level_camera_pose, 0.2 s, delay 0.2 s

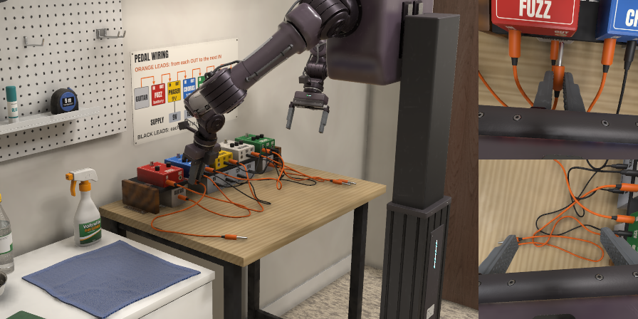R 228 558 2281, -22 88 -42, -88 0 47, 110. L -132 643 1967, -25 95 20, 64 0 77, 13. Base. Camera 741, 0 28 96, 100 -1 0
R557639820478588458412500547110 L467661742475595520564500577013 B500500500

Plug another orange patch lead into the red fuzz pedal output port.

L465660743476595520563500578000
